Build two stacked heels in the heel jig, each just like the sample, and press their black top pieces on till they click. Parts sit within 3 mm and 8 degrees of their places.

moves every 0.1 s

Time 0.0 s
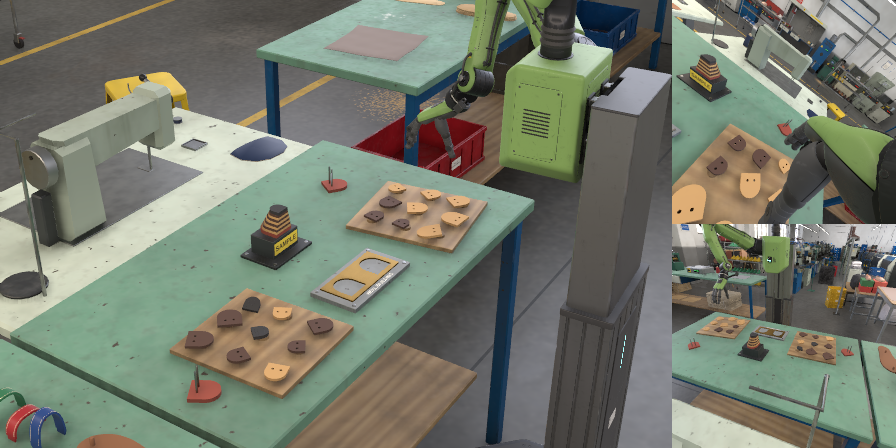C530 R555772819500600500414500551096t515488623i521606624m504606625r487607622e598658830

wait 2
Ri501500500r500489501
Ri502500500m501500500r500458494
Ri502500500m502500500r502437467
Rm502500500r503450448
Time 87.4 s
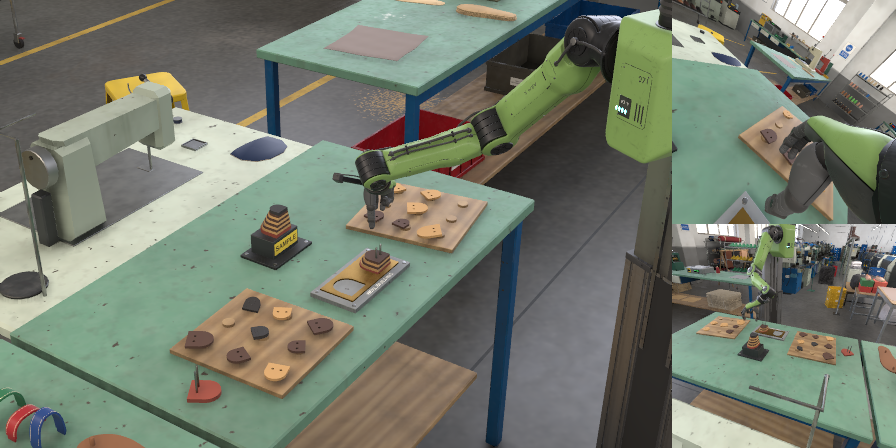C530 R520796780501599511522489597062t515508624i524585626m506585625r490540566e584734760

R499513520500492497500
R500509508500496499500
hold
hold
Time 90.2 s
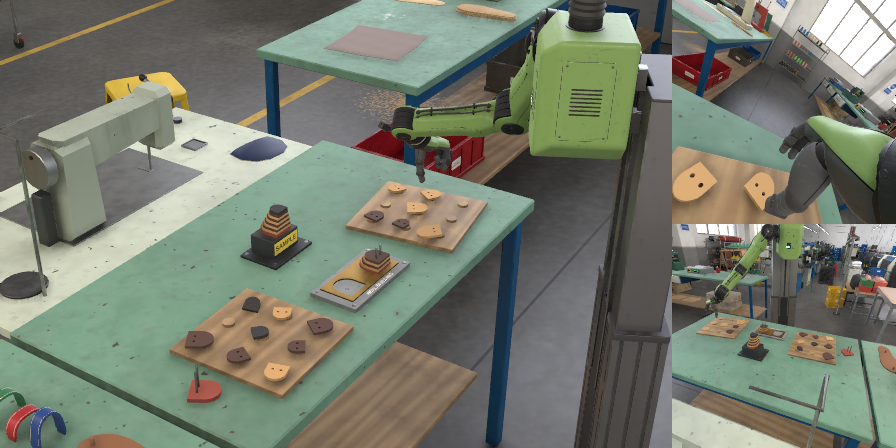C530 R559799842508599508571489569062t515508624i524585626m506585625r490540566e600733786

R501520501498500502500 B500500500
R502539502496500504500
R502539501496500504500t500501500
R501528501497500503500
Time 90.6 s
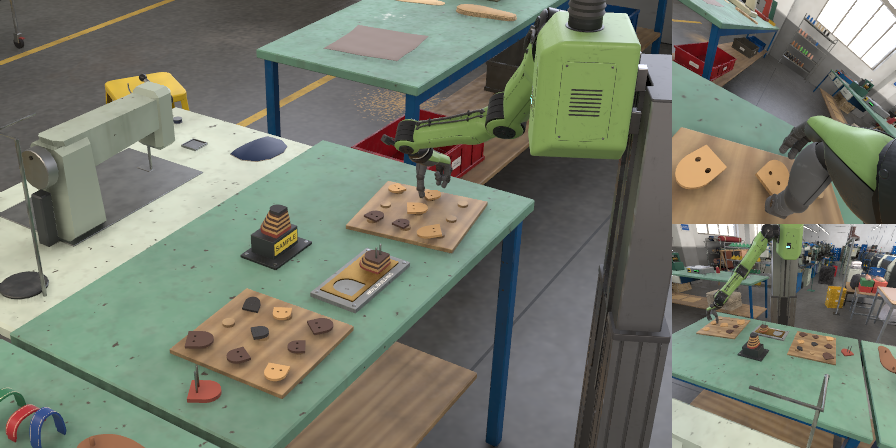C530 R560813842503600502572496569062t515508624i524585626m506585625r490540566e595734783

R500515500498500502500
hold
hold
hold
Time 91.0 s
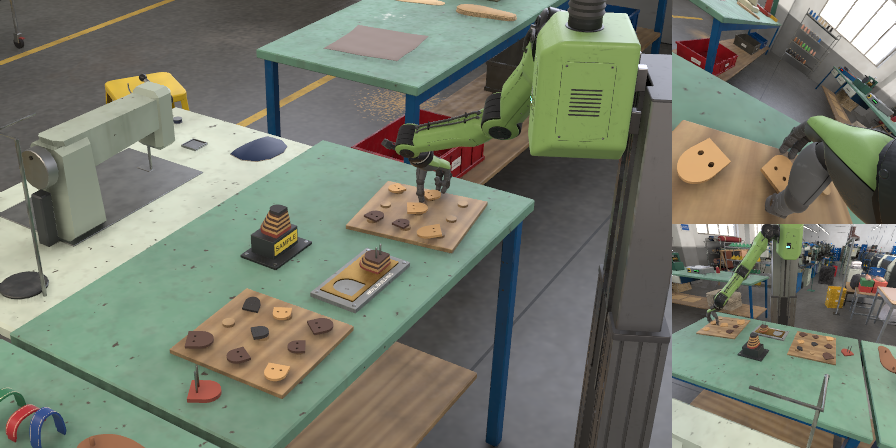C530 R559815842502600501572498570061t515509624i524585626m506585625r490540566e593734782

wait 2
Rt500505500i500495500m501495500
R501500501
Ri500495500m500495500
Rt500504500i500495500m500495500
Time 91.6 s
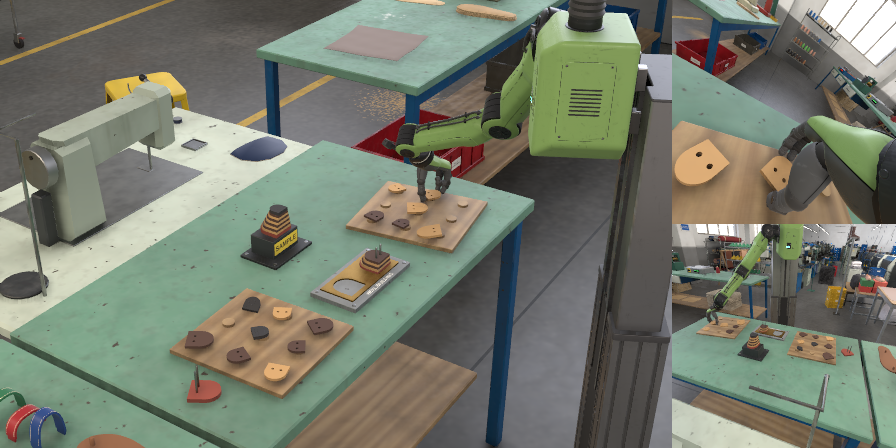C530 R560815842502600501572498569052t515513625i524580626m507580625r490540566e593734783

Rt500504500i500495500m500495500
Rt500504500i500495500m500495500
Rt500504500i500495500m500495500
Rt500499500i500494500m500500499
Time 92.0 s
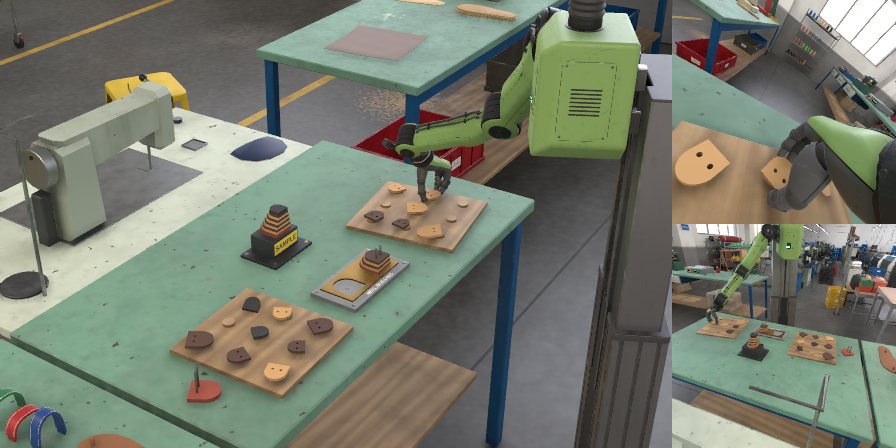C530 R560815842502600501572498569045t515515625i524575626m506575626r490540566e593734783

Rt501511498i499495499m500495498r500500499
Rt502524495i499491498m499490497r500500497
Rt503534491i498487497m499485496
Rt503531492i498486497r500500497
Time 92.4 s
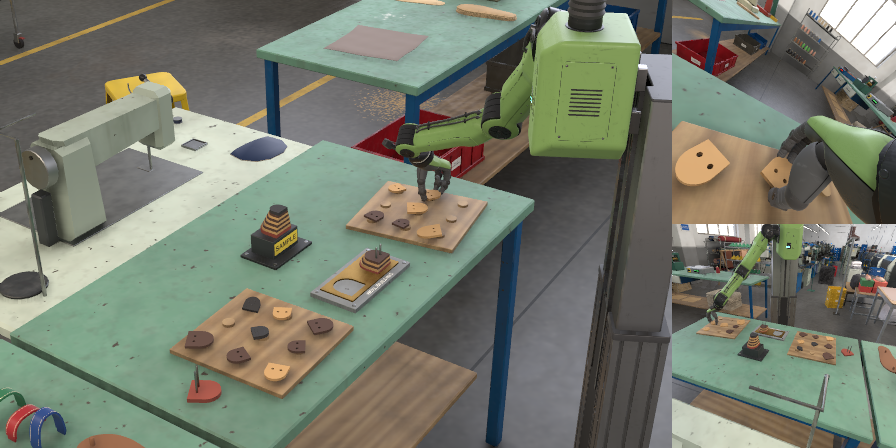C530 R560815842502600501572498569041t515518624i524573625m506575625r490540564e593734783

Rt503532491i498483496m500483495r500500497
hold
Rr500500497
hold
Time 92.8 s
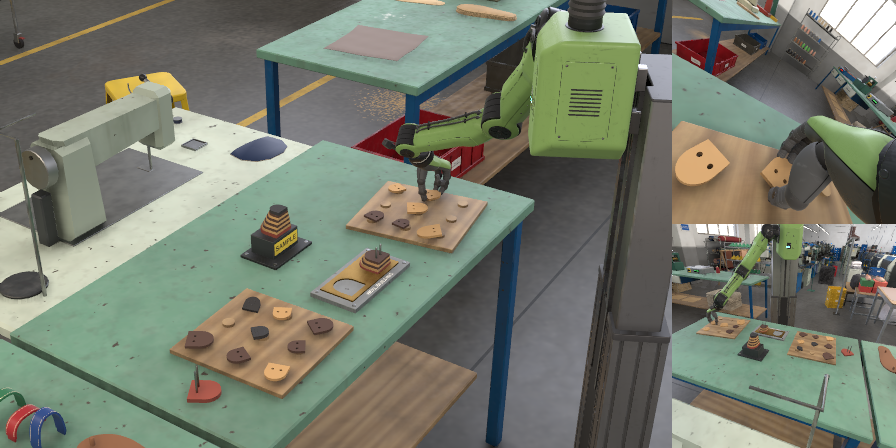C530 R560815842502600501572498569041t515518624i524573625m506574625r490540560e593734783

Rr500501497
hold
hold
Rr500501498
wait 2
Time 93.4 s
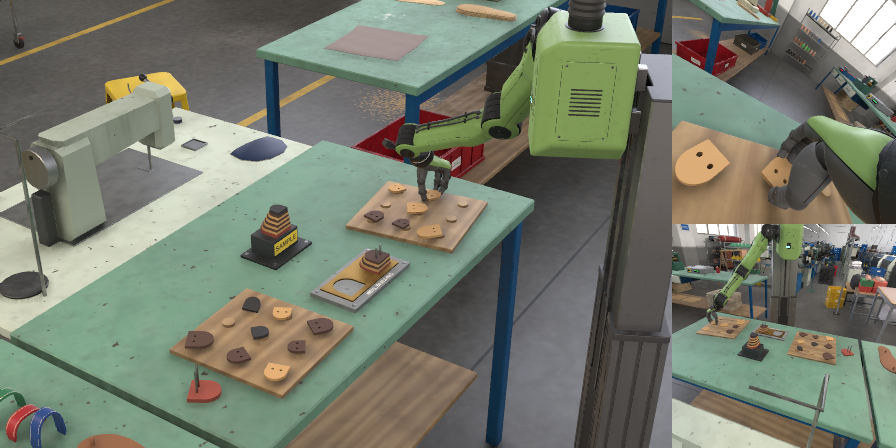C530 R560815842502600501572498569041t515518624i524573625m506574625r490542556e593734783

R500497500
R499491499501500499500
R494478496501496498500
R485463490501489497500
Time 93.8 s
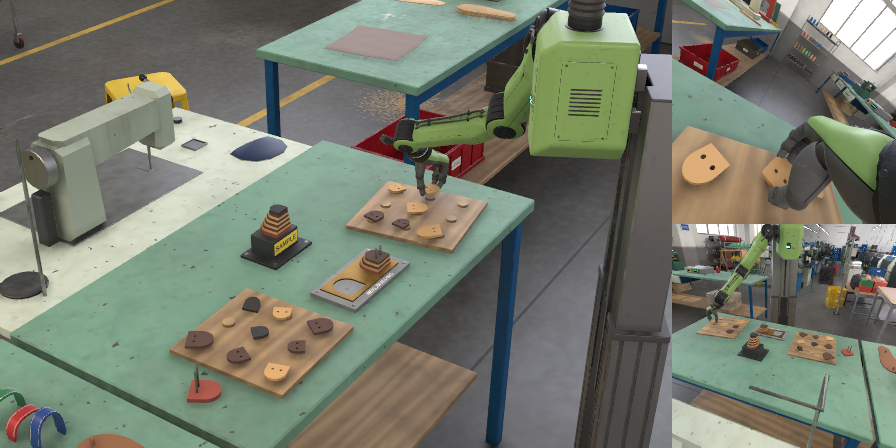C530 R558809841504600503569495573041t515518624i524573625m506574625r490542556e595734783

R474459483499481497500
R463469476495473499500
R457483470493469501500
R456493465493468503500
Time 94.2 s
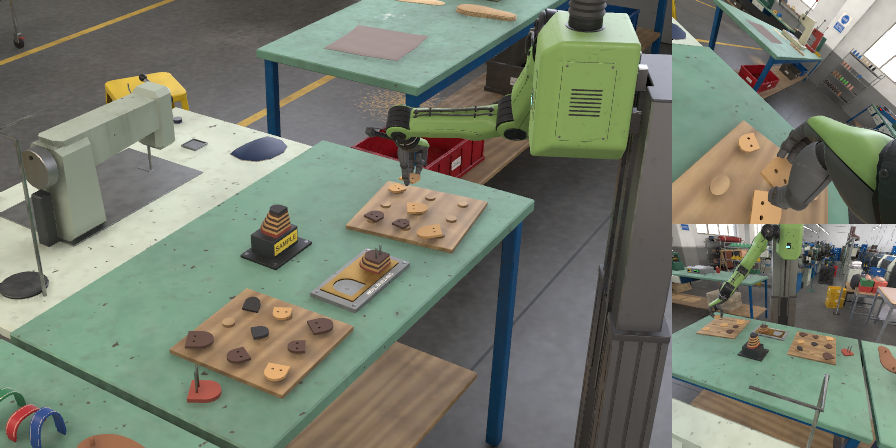C530 R542797830504600498534501594041t515518624i524573625m506574625r490542556e601735783

R458498460493467503500
R462500455494467503500
R466500451495468503500
R469501447495468503500
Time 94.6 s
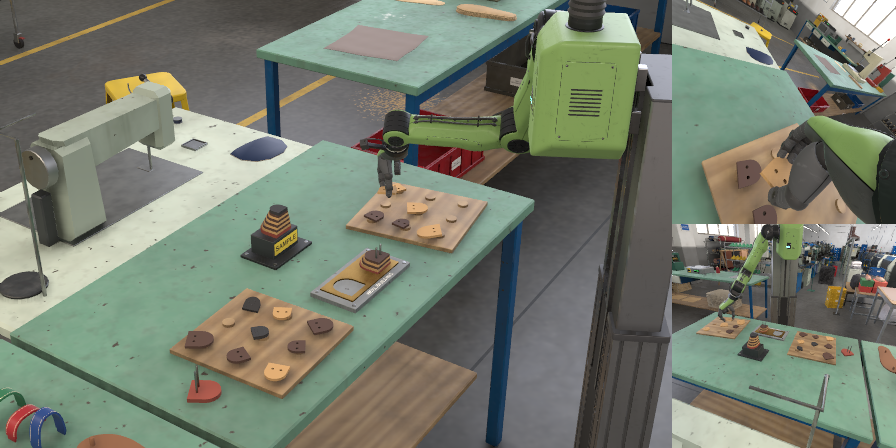C530 R527796811503600491486509599041t515518624i524573625m506574625r490542556e602740777

R472501443496467504500
R477501441498467504500
R484501439499467504500
R489501438500467504500
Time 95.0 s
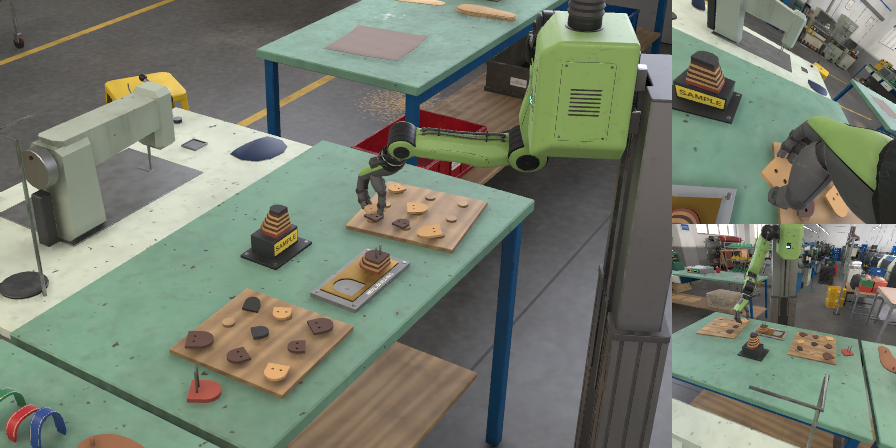C530 R518796786503599490440510579041t515518624i524573625m506574625r490542556e605746766

R495501438501467504500
R501502438503467504500
R506503443504470504500
R508504451505474505500
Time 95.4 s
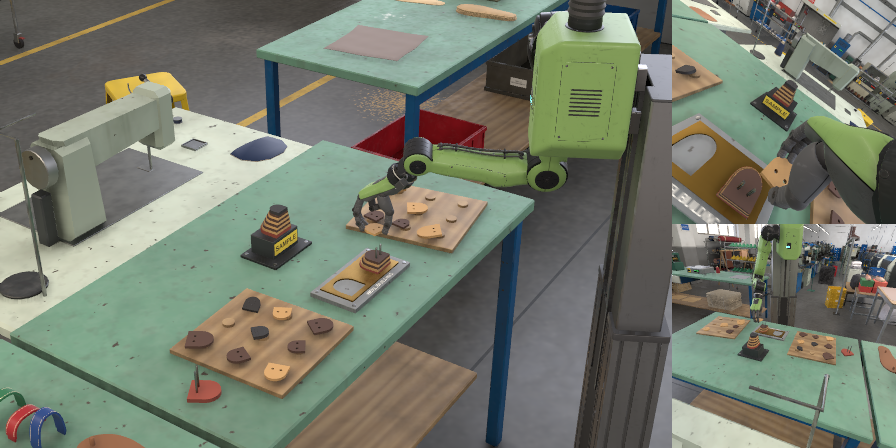C530 R519797762500600497410502544041t515518624i524572625m506574625r490542556e613751751

R507506466504481504500t502532491r500501500
R504508483502491502500
R501507495
hold
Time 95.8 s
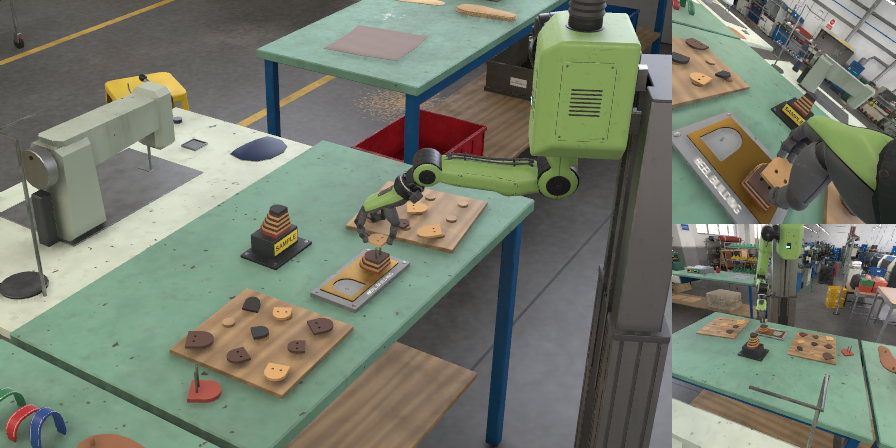C530 R520799756498600499405498532041t514518624i524572625m506574625r490543556e618752745

hold
R500500499
hold
hold
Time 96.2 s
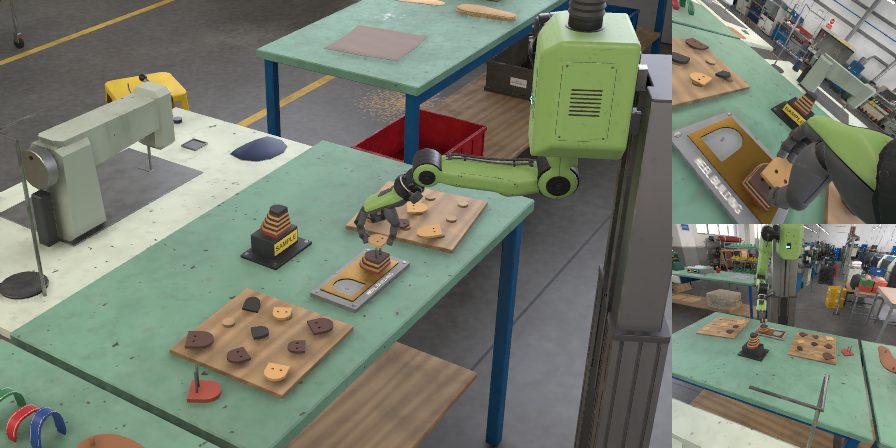C530 R520799755498600499406498533041t514518624i524572625m506574625r490543556e618752744

R498502499501498500500
R496503498502496500500
R497502498
R499501499501499499500
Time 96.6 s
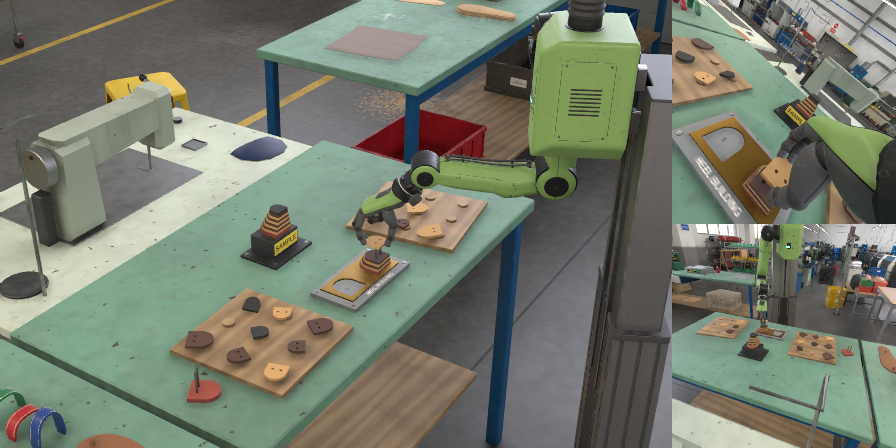C530 R519800755498600501404497529041t514518624i524572625m506574625r490543556e617753744

hold
R501500500500500500500
hold
R501501499
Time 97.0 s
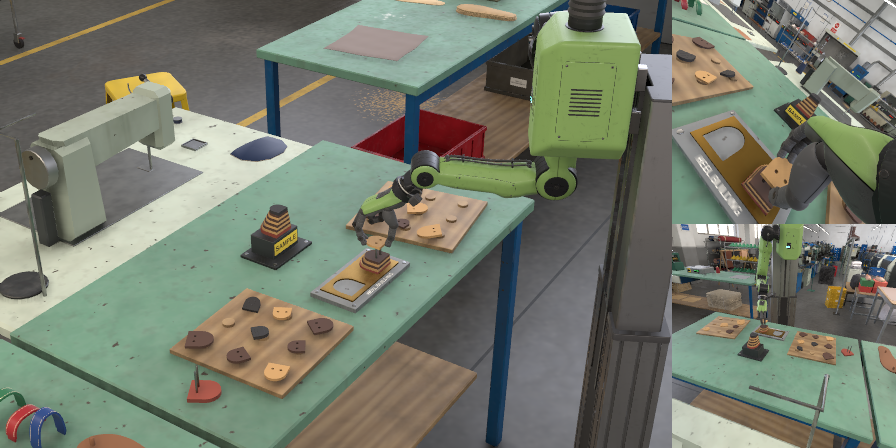C530 R519800755498600501404498529041t514518624i524572625m506574625r490543556e617753744

R501503499
R500504500
R500504500
R500503500
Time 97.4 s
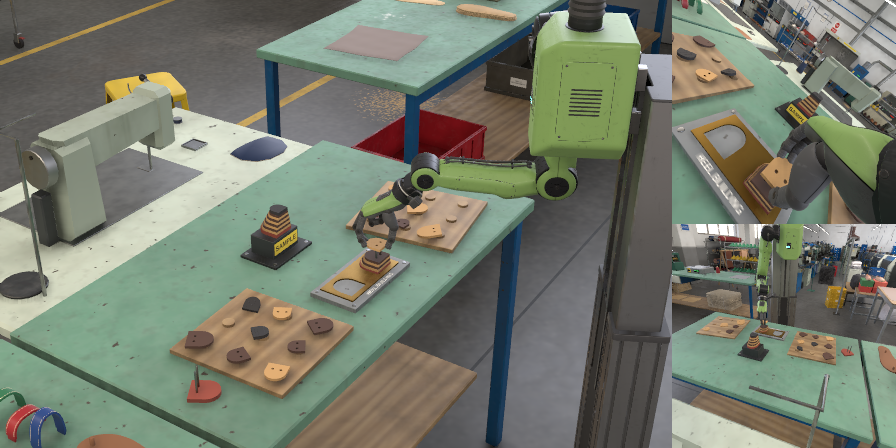C530 R519802755498600501404498529041t514518624i524572625m506574625r490543556e617753743

R500503500
hold
hold
R500500499
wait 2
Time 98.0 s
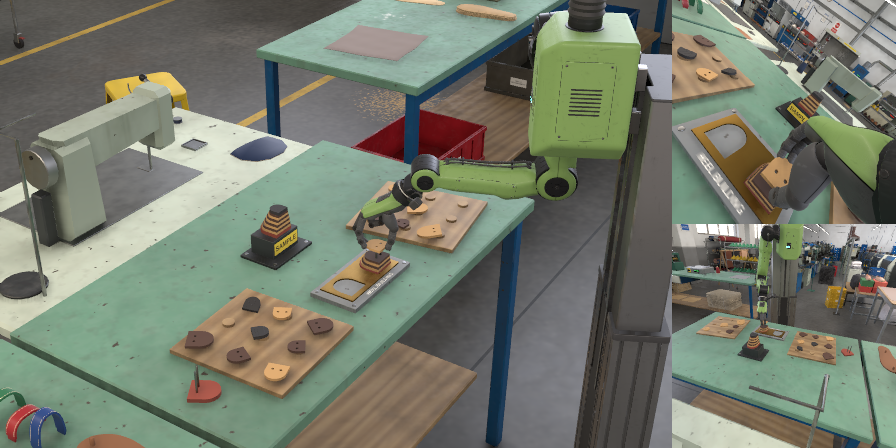C530 R519803755498600501404498529041t514518624i524572625m506574625r490543556e617753743

hold
R500510500500500501500
R501519500
R501514500500499501500
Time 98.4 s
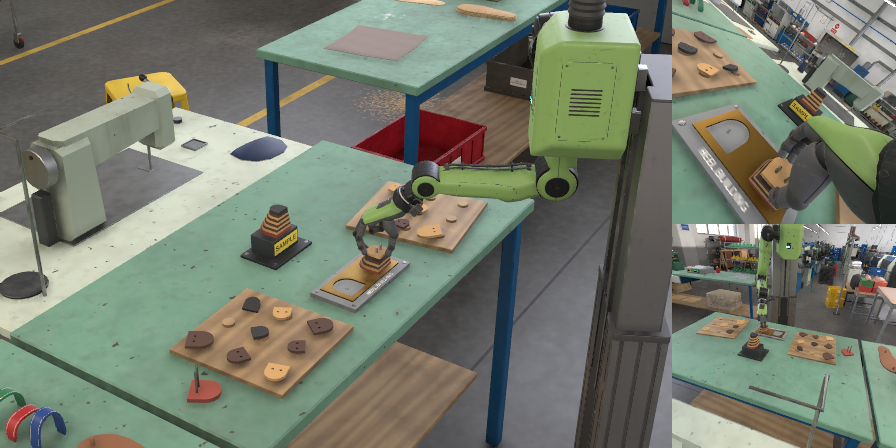C530 R519808755497600501404497529041t514518624i524572625m506574625r490543556e617753743

Rt504532491
R500500500500500500500
hold
Rt503524494i498488497m500487496
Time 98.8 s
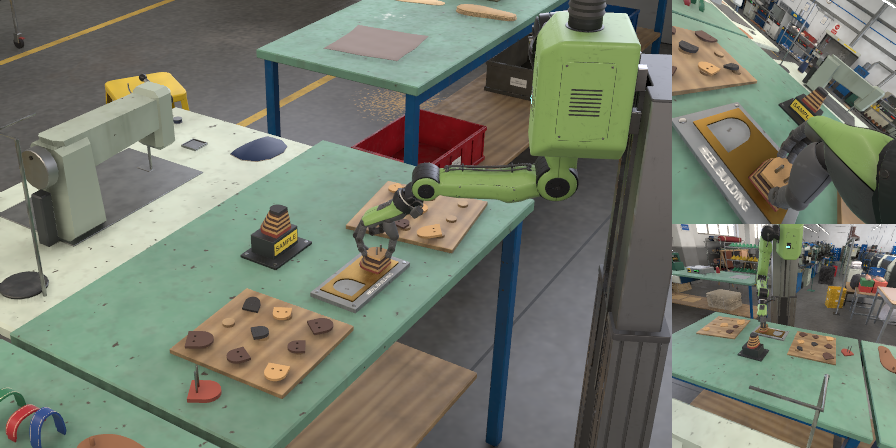C530 R519808755497600501404497528041t514518624i524572625m506574625r490543556e617753743

Rt501508499i499496499m500495499
R499499500t500499500i500501500m500501500
Rt500498500i500502500m500502500
Rt500498500i500503500m500504500
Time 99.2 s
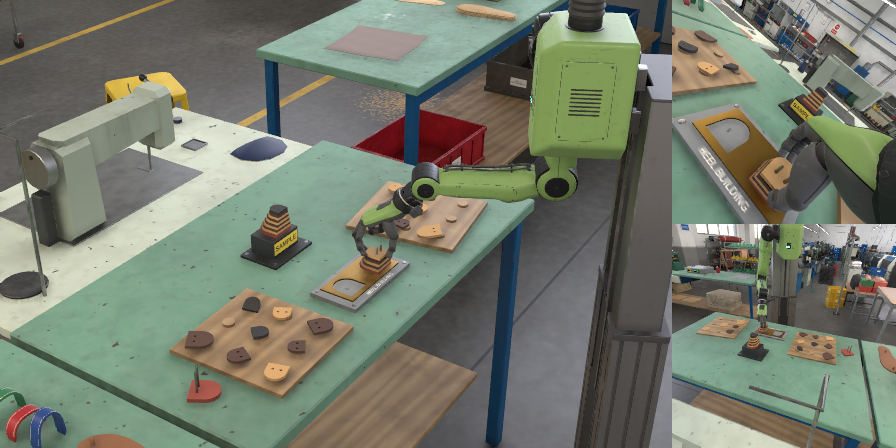C530 R519808755497600501404497528046t514515624i524575625m506576625r490543556e617753743

Rt500497500i500504500m500504500
Rt500493500i500509500m500508500r500498504
Rt500495500i500507500m500505500r500499505
Rt500498500r500499506
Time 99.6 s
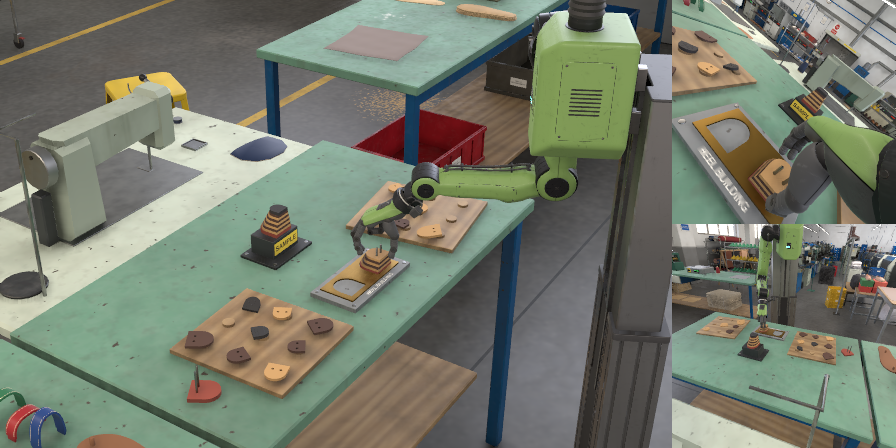C530 R519808755497600501404497528059t514509624i524583625m506583625r490542560e617753743

Rr500499506
hold
Rr500499503
Rt501501500
hold
R500499500
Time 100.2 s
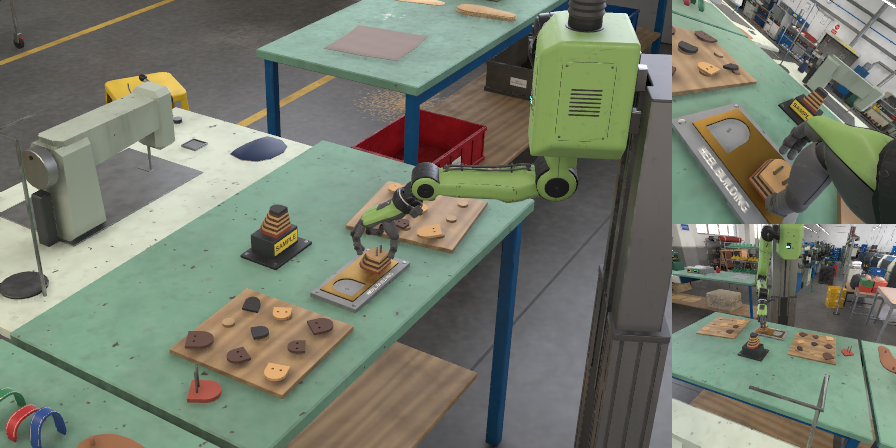C530 R519808755497600501404497528058t515510624i524583625m506583625r490540566e617753743

R500494500
R501488501500501500500
R504479507499505498500
R507473514497511496500
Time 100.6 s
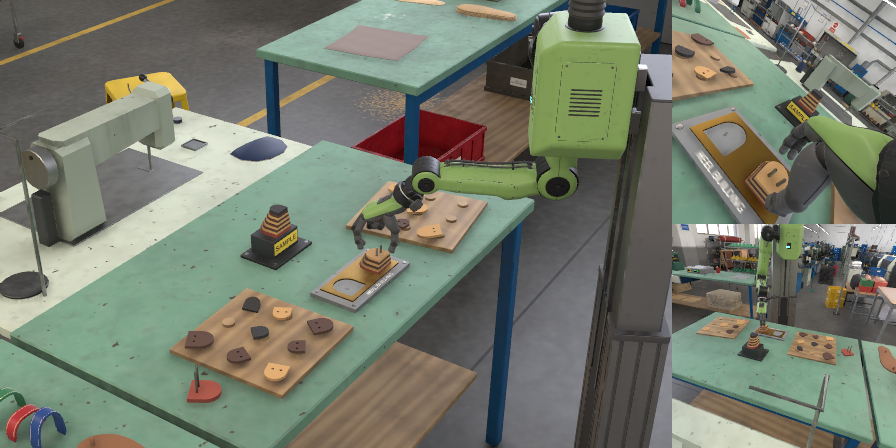C530 R520802756498600500405498531058t515510624i524583625m506583625r490540566e618752744

R511480525495519493500
R516492532494525492500
R519498535495528491500
R520500534496527492500
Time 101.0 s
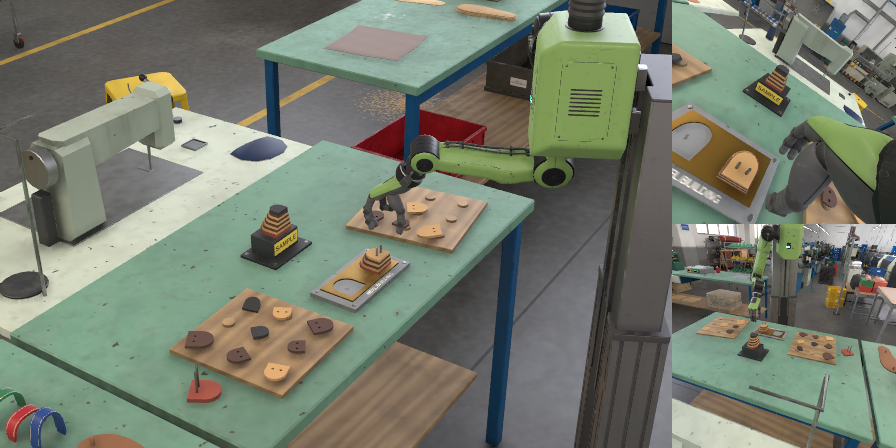C530 R527797768507599491421511561058t515510624i524583625m506583625r490540566e617750755

R516499527498522494500
R511499518500515496500
R505499510500507498500
hold
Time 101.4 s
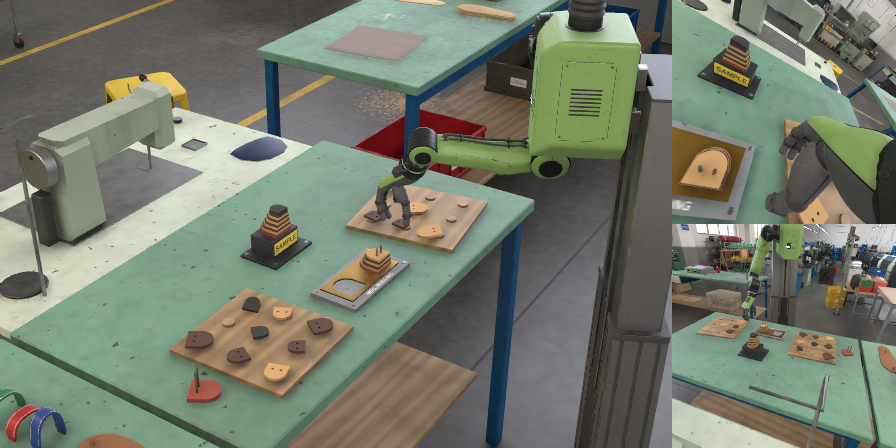C530 R532797776511599487439517577058t515510624i524583625m506583625r490540566e617748761

hold
hold
B502500505
B507500519
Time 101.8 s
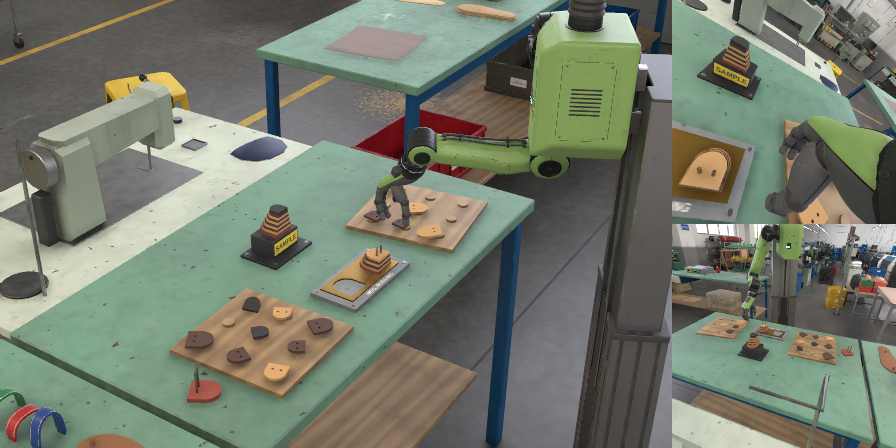C530 R531797775511599487438517577058t515510624i524583625m506583625r490540566e616748761

R499500499 B513500537
B518501552
B520501557
R498500499 B519501553
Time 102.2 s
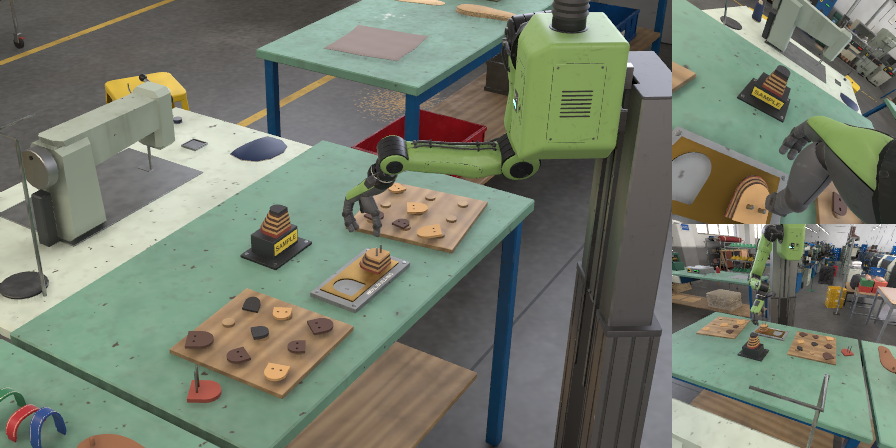C530 R510797761513599489427517566058t515510624i524583625m506583625r490540566e599748760

B514501540
B508500523
hold
R503499501
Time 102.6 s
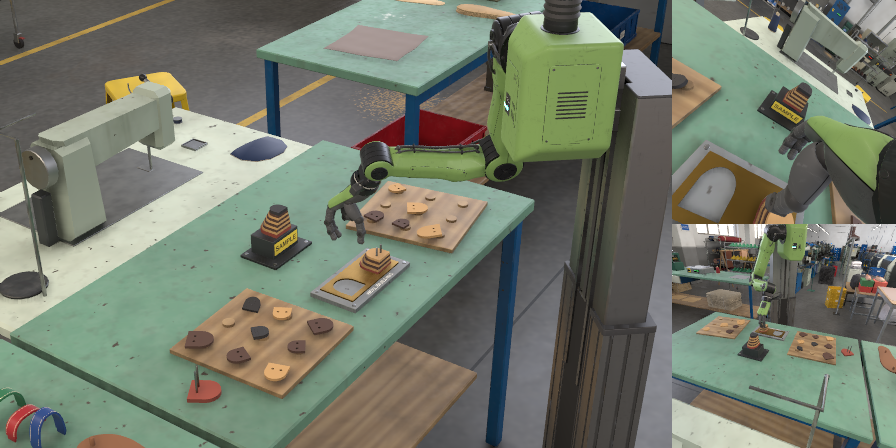C530 R503797754514599490423517562058t515510624i524583625m506583625r490540566e589748758

hold
hold
hold
hold
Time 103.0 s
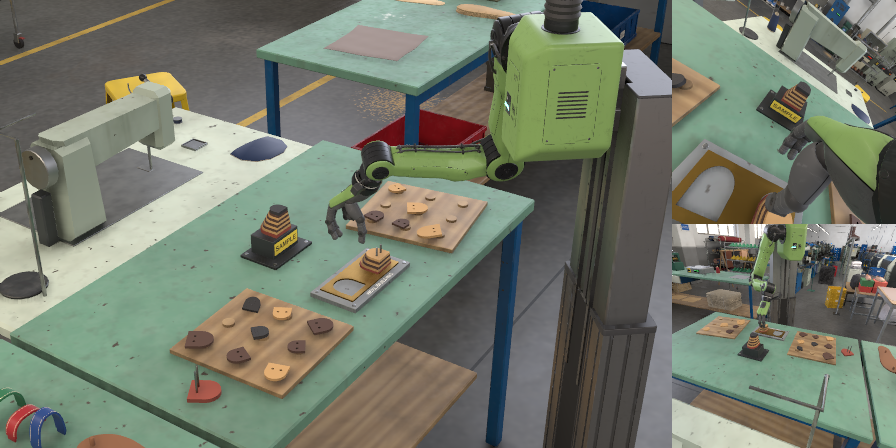C530 R503797754513599490423517562058t515510624i524583625m506583625r490540566e589748758

hold
R501500501500501500500
R500502508500505500500
R500503517500511499500
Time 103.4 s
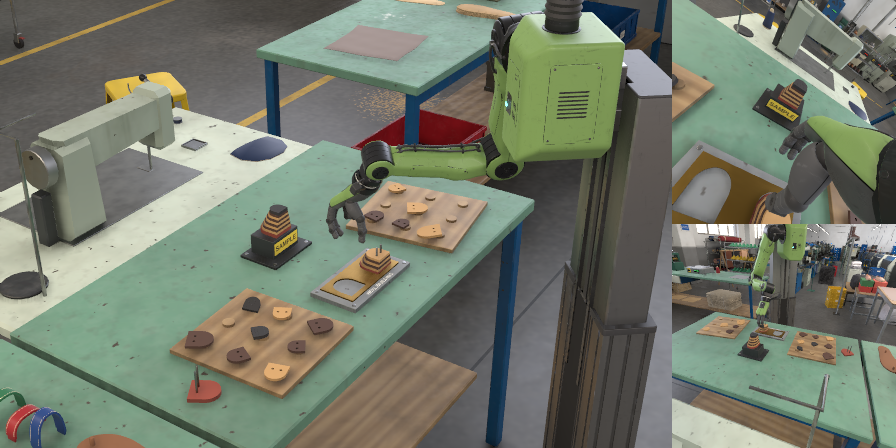C530 R504797757513599489427517566058t515510624i524583625m506583625r490540566e589748759

R499503530501520499500
R499503543502527500500
R501503550504530501500
R505502552505531501500
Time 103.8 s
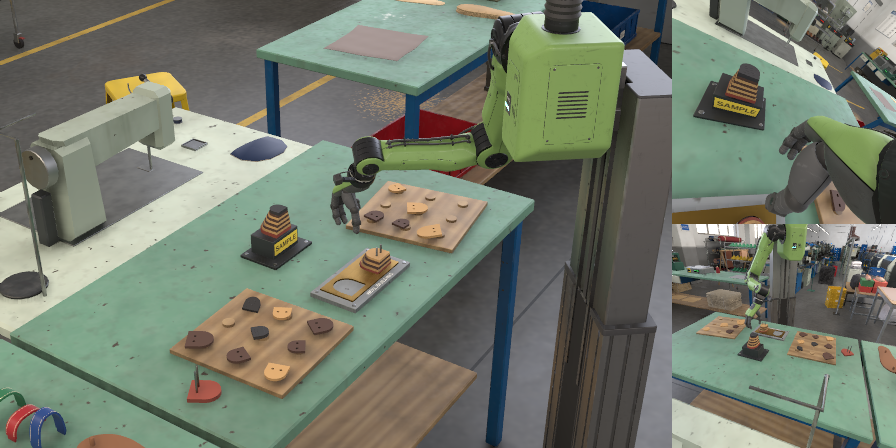C530 R504799775508599488459514590058t515510624i524583625m506583625r490540566e585744766

R511502553506531500500
R515503552507530500500
R520504550508530501500
R524505549509530501500
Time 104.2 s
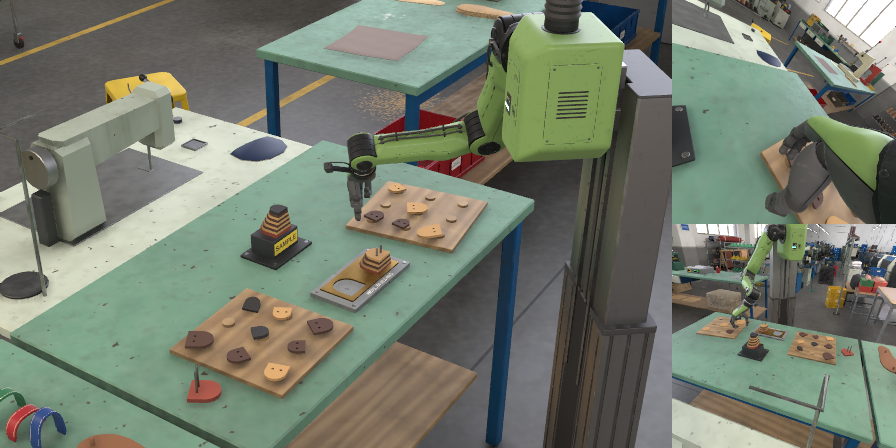C530 R510801797503600496503504600058t515510624i524583625m506583625r490540566e582740774

R528508546509529501500
R529511542509528501500
R522513530506520501500
R512513517503511501500
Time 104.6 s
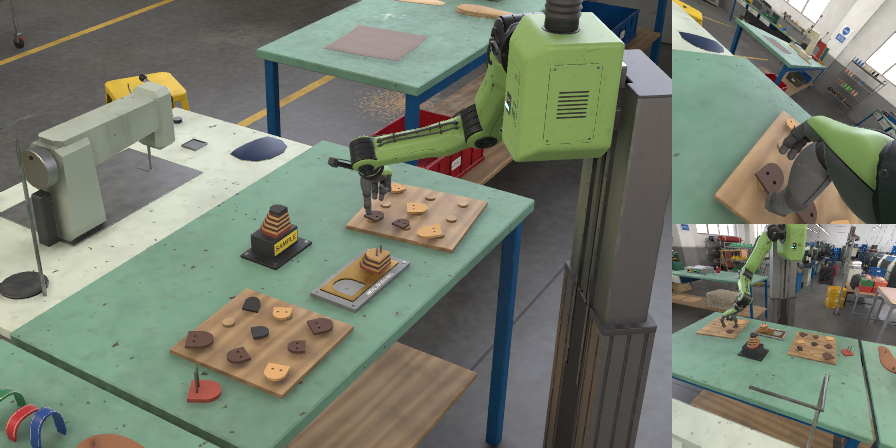C530 R520807813502600505537495593058t515510624i524583625m506583625r490540566e580737777

R506508507501505501500
R502502502
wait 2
R500499500
R500501500
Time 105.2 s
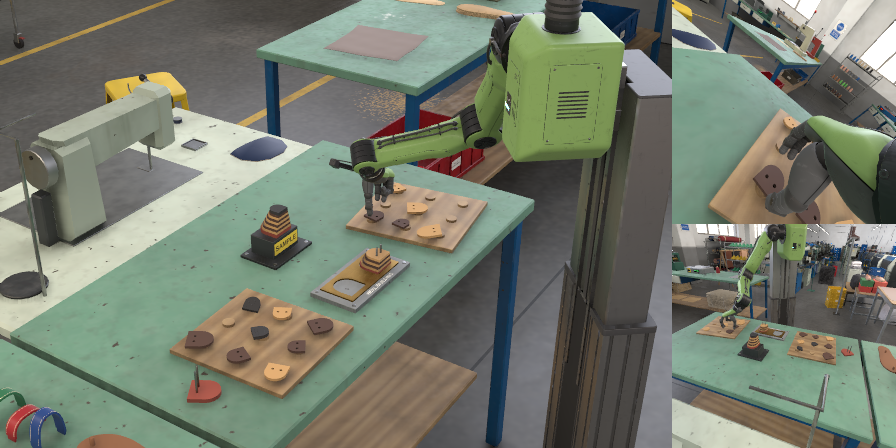C530 R521808814502600506540494592058t515510624i524583625m506583625r490540566e580737777

R500508500499499501500
R500516500498499501500
R500517500498500501500
R500513499498500500500
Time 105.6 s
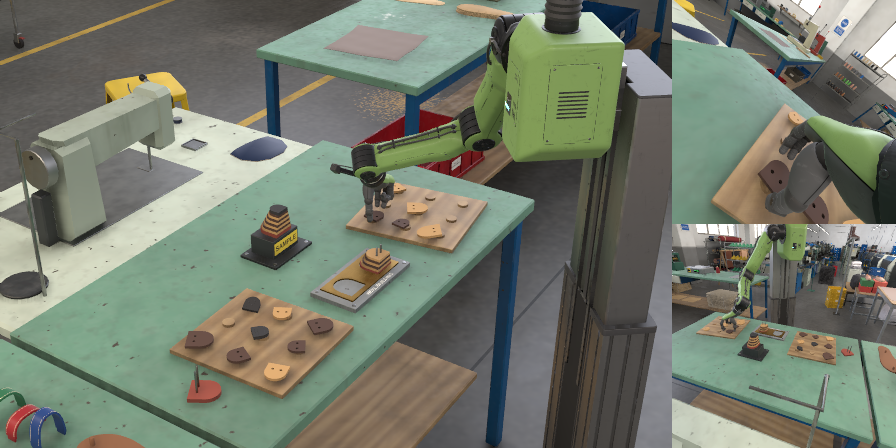C530 R521813814500600503539497592058t515510624i524583625m506583625r490540566e579738775

hold
R500501500
R500500500
hold
Rt500504500i500496500m500496500
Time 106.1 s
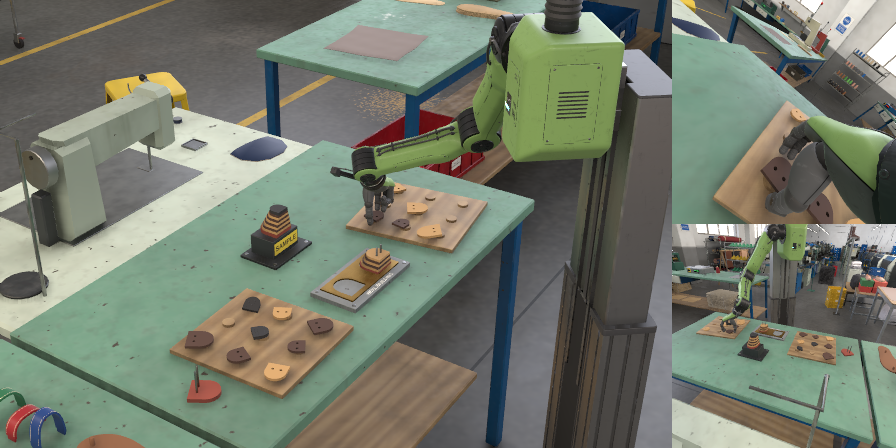C530 R521815814501600502539498592058t515510624i524583625m506583625r490540566e578739774

Rt500505500i500495500m500495500
R500500501t500505500i500495500m500495500
Rt500504500i500495500m500495500
Rt500504500i500495500m500495500
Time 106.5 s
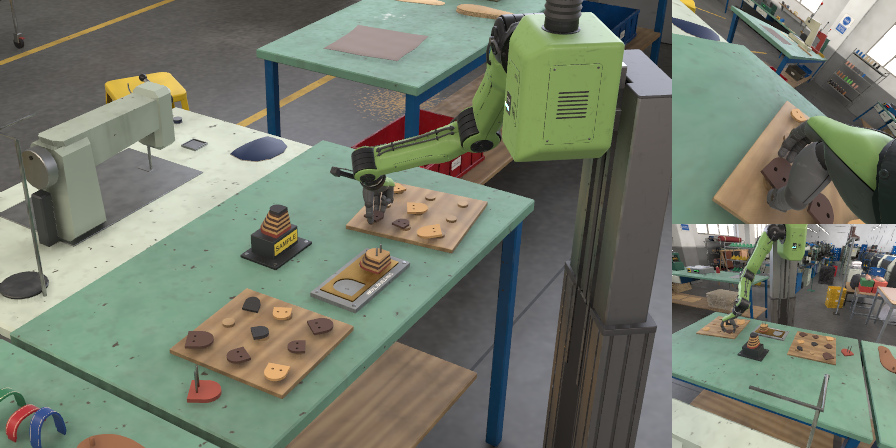C530 R521815814501600502539498592045t515516624i524576625m506576625r490540566e578739775

Rt500504500i500495500m500495500
Rt500499500i500495500m500495500
Ri500495500m500499500
Rt500506499i500498499m500498499
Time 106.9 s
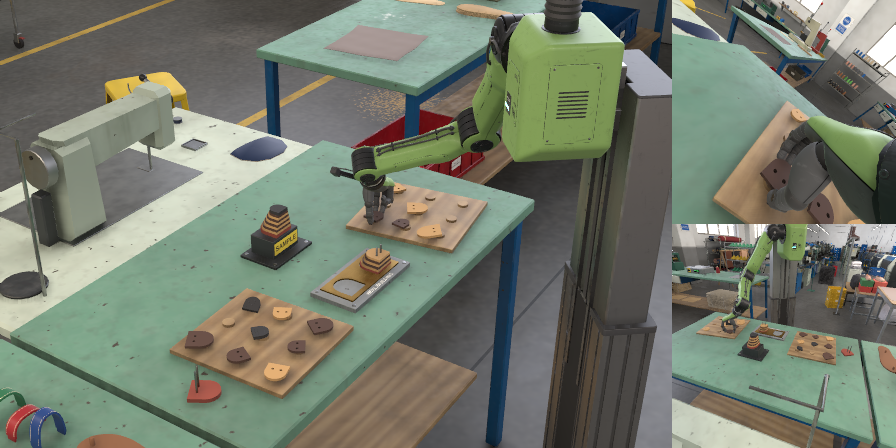C530 R521815814501600502539498592043t515515625i524571626m506573625r490540566e578739775

Rt501520497i499494499m500493498r500500498
Rt502531492i498489497m500487496r500500497
Rt503532491i498486496m499485495
Rt503532491i498484496m499483495r500500497
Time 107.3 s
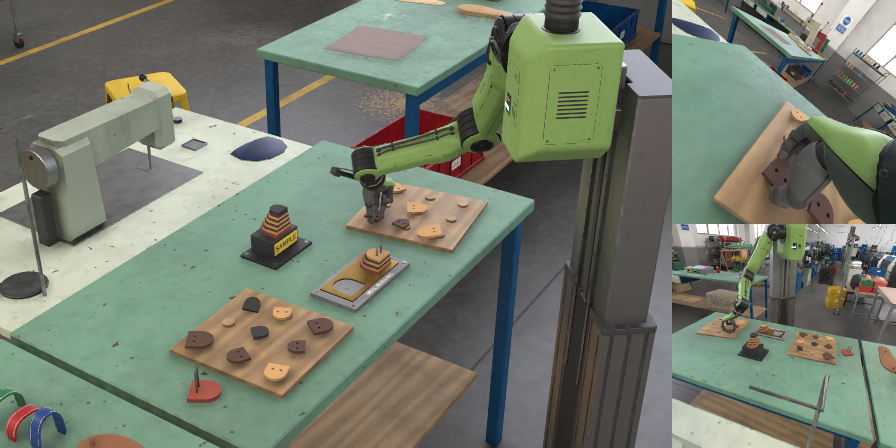C530 R521815814501600502539498592038t515519624i524571625m506573625r490540563e578739775

Rm499483494r500500497
hold
Rr500500497
hold
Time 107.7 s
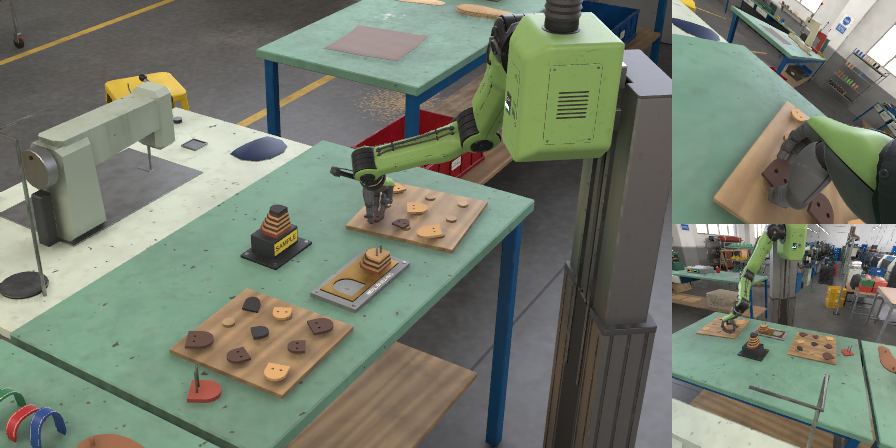C530 R521815814501600502539498592037t515519624i524570625m505572625r490540559e578739775

hold
Rr500501498
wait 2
Rr500501499
R500497500
R500484499502500499500
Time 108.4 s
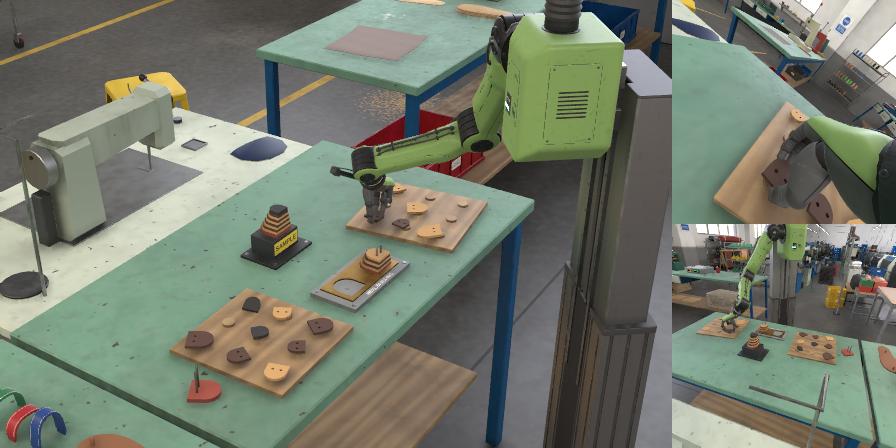C530 R521814814501600503539497592037t515519624i524570625m505572625r490542556e578739775

R500472499504500499500r499501499
R500479499503500499500
R500492499
hold
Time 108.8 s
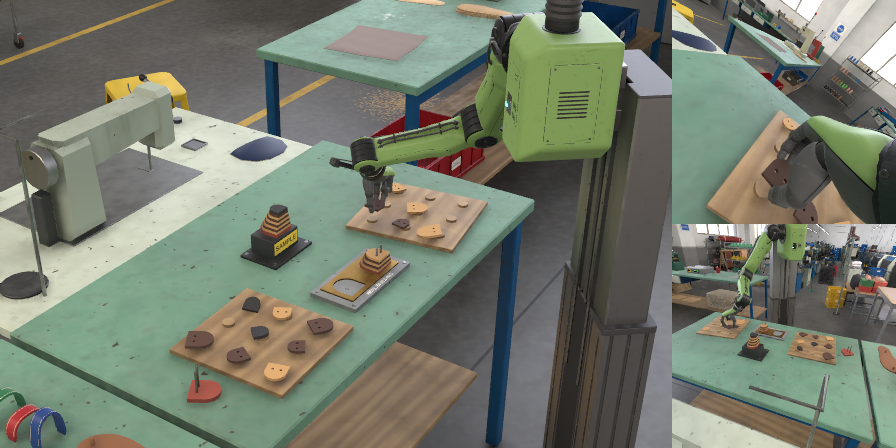C530 R521807814502600506539494592037t515519624i524570625m505572625r489543555e580737777

R499500500
hold
hold
R499490497501498499500
